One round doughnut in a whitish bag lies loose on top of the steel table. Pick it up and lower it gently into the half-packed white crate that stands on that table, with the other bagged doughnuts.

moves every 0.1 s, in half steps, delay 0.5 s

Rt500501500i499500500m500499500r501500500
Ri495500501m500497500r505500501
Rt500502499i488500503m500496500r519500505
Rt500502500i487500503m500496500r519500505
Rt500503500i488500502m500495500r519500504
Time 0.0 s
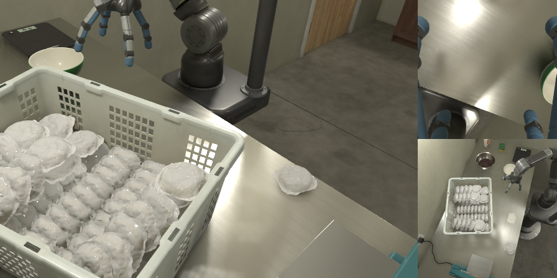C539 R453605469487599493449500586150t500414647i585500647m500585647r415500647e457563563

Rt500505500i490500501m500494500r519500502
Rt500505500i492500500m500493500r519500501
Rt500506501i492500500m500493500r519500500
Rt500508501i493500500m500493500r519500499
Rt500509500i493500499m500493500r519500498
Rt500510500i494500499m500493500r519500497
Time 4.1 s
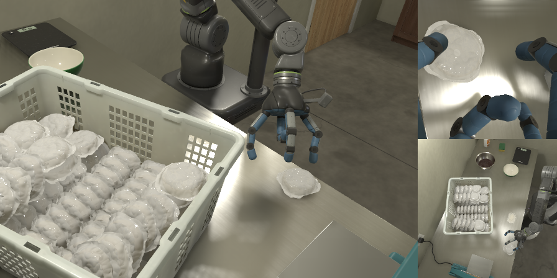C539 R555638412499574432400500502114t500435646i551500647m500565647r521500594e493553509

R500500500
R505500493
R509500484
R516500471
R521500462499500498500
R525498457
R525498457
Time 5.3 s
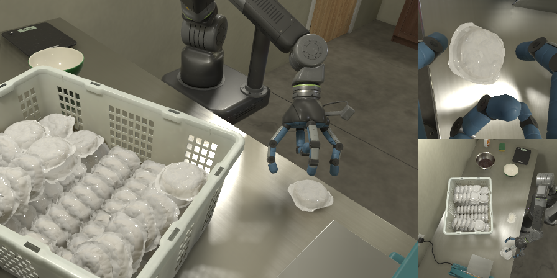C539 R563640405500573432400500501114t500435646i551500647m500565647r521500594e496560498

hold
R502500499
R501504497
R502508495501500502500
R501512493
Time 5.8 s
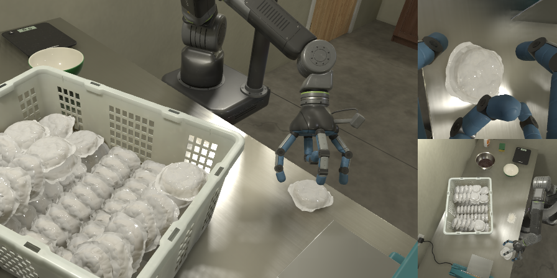C539 R566641400500573432400500501114t500435646i551500647m500565647r521500594e497562494

R501512493
R501514493
R502514495
R502514495
R502514495
R500514496
R500516496
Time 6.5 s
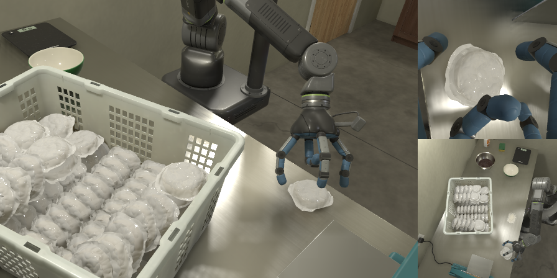C539 R566642399499573432400500501114t500435646i551500647m500565647r521500594e498563492

R500516496
R501516497
R499514498
R500514500
R500514500
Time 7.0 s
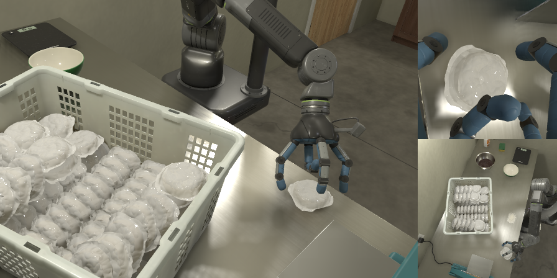C539 R566645398499573432400500501114t500435646i551500647m500565647r521500594e498565491

R500514500
R500516500
R500516500
R501516502
R501516502
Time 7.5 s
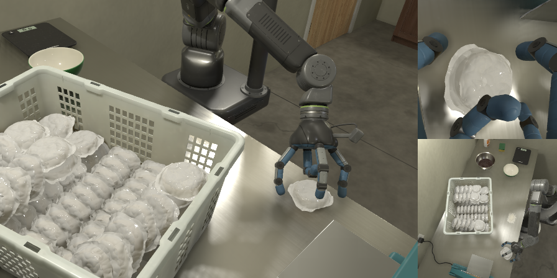C539 R566648398499573432400500501114t500435646i551500647m500565647r521500594e498566489

R500500500m498499499
Rm497498499
Rt500498501m495497499
Rt500498501m494498500
Rt500500501
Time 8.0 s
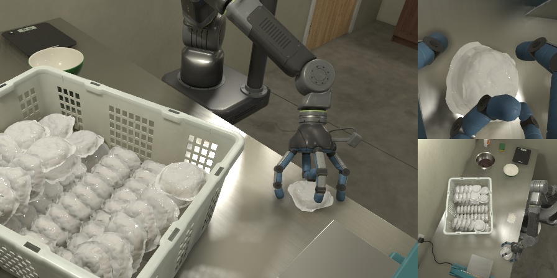C539 R566650398499573432400500501114t500435646i551500647m501565647r521500594e499566489

Rt500501500m496499501
Rt500522499i490500500m499500501
Rt500525502m500500501
Rt500524501m501482500
Rt500520500m501482500
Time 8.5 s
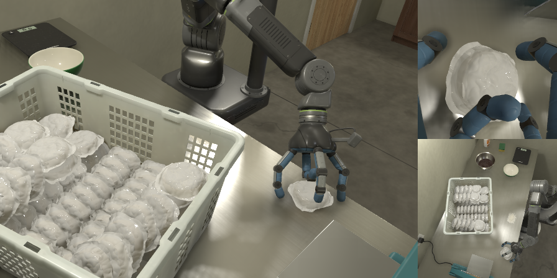C539 R566650398499573432400499501114t500434647i551500647m499564646r521500594e499566489

R496504500500500500500t500521499
Rt500521498
Rt500521496
Rt500523493
Rt500524491m500493500
Rt500517492m500492499
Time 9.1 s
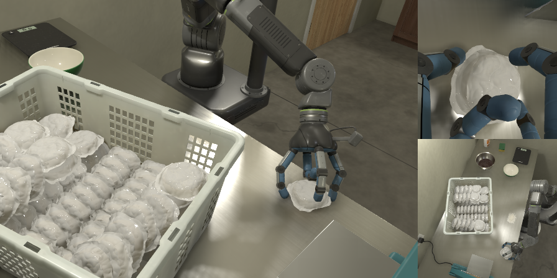C539 R567650398500573432400500500073t500462649i542500647m499551647r521500594e499566489

Rt500498500
Rt500489503m499492499
Rt500488504m499491499
R502500499t500494502m500489499
Rt500493502m500488499
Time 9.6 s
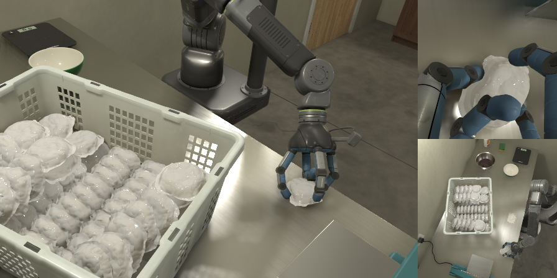C539 R566650398500573432400500500044t500490644i542500647m501550647r521500594e499566489

Rt500493502m501489499
R502498499t500493501m501490498
R501488502t500496500
R501474502t500501500
R500452500t500506499
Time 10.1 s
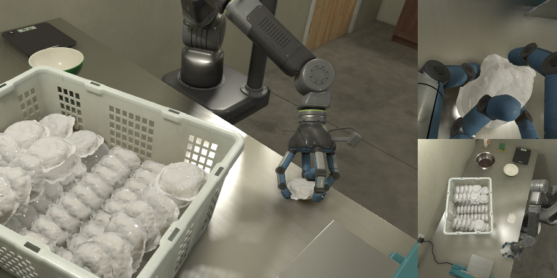C539 R566650398500573432400500500051t500480646i542499647m500546647r521500594e499566489

R499440498t500507499
R499438498m500498500
R500450500
R500468500
hold
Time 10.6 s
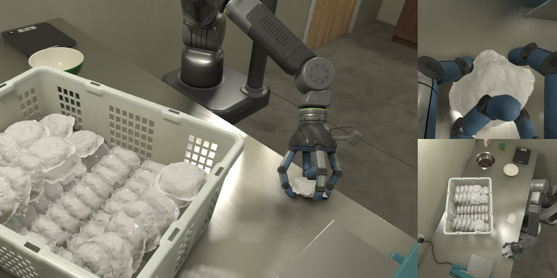C539 R566648398500573432400500500050t500473648i542500647m501539645r521500594e498565490

hold
R500500500
hold
R500498500
R497482499
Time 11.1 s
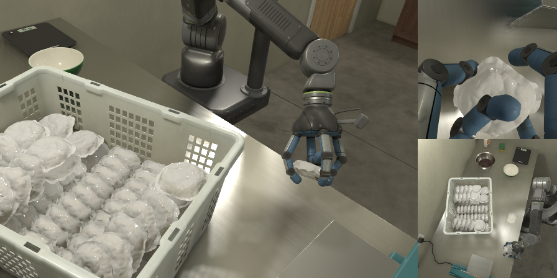C539 R566638398500573432400500500045t500477647i542500647m501538645r521500594e498562493

R493460499
R484430499
R477406499
R464388496
R451380492
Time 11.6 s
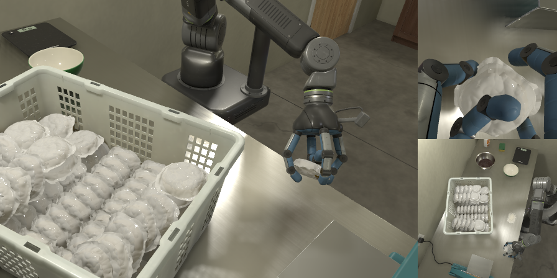C539 R566638398500573432400500500044t500477647i542500647m501538645r521500594e498562494

R435380489500496500500
R422384485500492500500e451486540
R409394482500488500500
R398402479500488500500
R388416476500486500500
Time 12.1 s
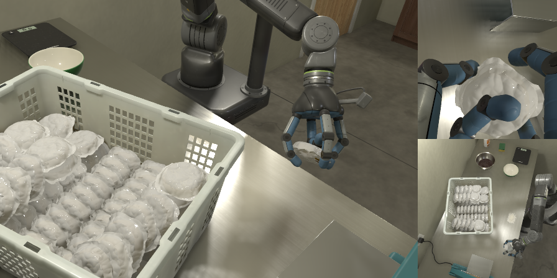C539 R562622397500573432400500500044t500477647i542500647m501538645r521500594e494558501

R381426472500484500500
R373440470500484500500
R368450468500482500500
R365462467500482500500
R362474466500482500500
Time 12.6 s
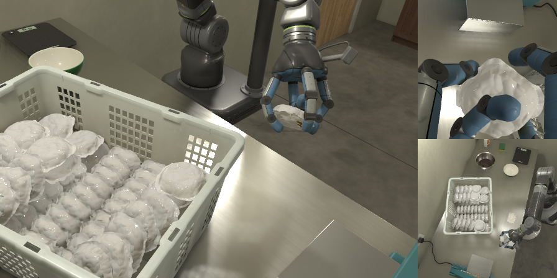C539 R545600394504573432400500494044t500477647i542500647m501537645r521500594e483556508

R361486467500482500500
R361496467503482501500
R361508467505482502500
R362518466506482503500
R363530468508484503500
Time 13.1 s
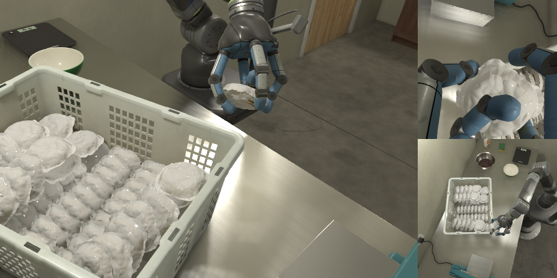C539 R520589388512573433402500482044t500477647i542500647m501537645r521500594e468563509

R366542469509484504500
R372558472509484504500
R382572474509484504500
R394590479509486504500
R411604486509488504500
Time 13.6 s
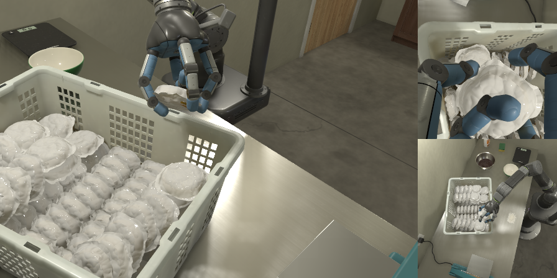C539 R492589382520575437405500470044t500477647i542500647m501537645r521500594e458574504

R437610492509492504500
R459610499507494505500
R481596503
R497584506
R504566507
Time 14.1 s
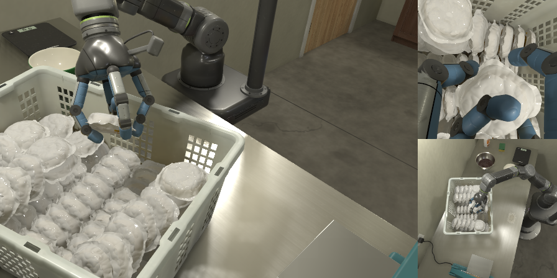C539 R468602377525579444408501460044t500477647i542500647m501537645r521500594e453586497

R505554504
R504536503
R504526503502500499500
R503514501
R501508502
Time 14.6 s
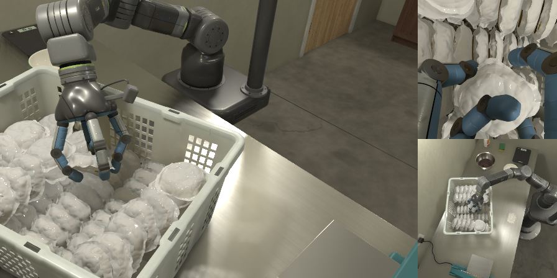C539 R462623377525582448410500457044t500477647i542500647m501537645r521500594e447593499

hold
hold
hold
Rt500492499i511500500m499510501
Rt500483500m499518502
